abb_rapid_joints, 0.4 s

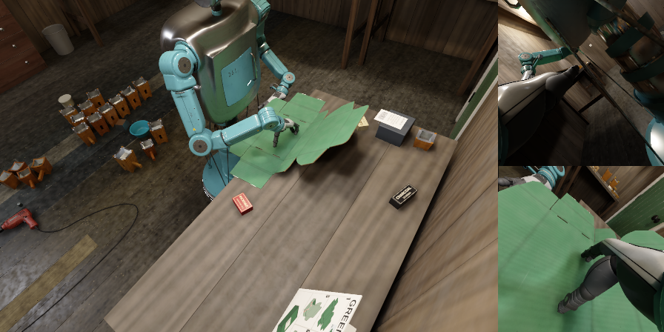R joints 25 17 -40 109 44 -79 -30, 379 -21 817, 1 -1 -100, 22 98 -1, 96, tips 16 -12 123, 21 106 124, 4 105 125. L joints -27 27 -6 100 102 -65 -113, 176 142 714, 8 -56 -83, -11 82 -56, 28, tips 55 -104 74, 26 -141 100, 4 -153 102. Torso joints 311. Base. Camera 876 -799 1804, -43 45 -79, 79 60 -9
T_ROB_R: MoveAbsJ [25.0,16.8,-39.9,109.4,43.8,-79.0,-29.5], vmax, fine, tool0;
T_ROB_R: g_MoveTo 96.0;
T_ROB_R: Set_thumb [15.6,-11.7,123.0];
T_ROB_R: Set_index [21.2,106.0,124.1];
T_ROB_R: Set_middle [4.2,105.1,124.5];
T_ROB_L: MoveAbsJ [-27.3,26.6,-6.1,99.6,101.5,-65.3,-112.9], vmax, fine, tool0;
T_ROB_L: g_MoveTo 28.4;
T_ROB_L: Set_thumb [55.4,-103.7,74.1];
T_ROB_L: Set_index [26.4,-140.9,100.2];
T_ROB_L: Set_middle [4.1,-153.2,102.1];
Set_torso [310.7];
Set_base [0.0,0.0,0.0];

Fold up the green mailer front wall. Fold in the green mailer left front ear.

T_ROB_R: MoveAbsJ [25.0,16.8,-40.3,108.4,43.4,-79.2,-29.6], vmax, fine, tool0;
T_ROB_R: g_MoveTo 95.5;
T_ROB_R: Set_thumb [15.5,-11.8,123.0];
T_ROB_R: Set_index [21.1,106.0,124.2];
T_ROB_R: Set_middle [3.9,106.8,125.5];
T_ROB_L: MoveAbsJ [-35.3,31.5,-1.5,119.9,94.8,-57.3,-94.8], vmax, fine, tool0;
T_ROB_L: g_MoveTo 28.5;
T_ROB_L: Set_thumb [55.5,-103.6,74.2];
T_ROB_L: Set_index [26.7,-143.5,96.6];
T_ROB_L: Set_middle [4.1,-153.4,101.9];
Set_base [0.0,0.1,0.0];
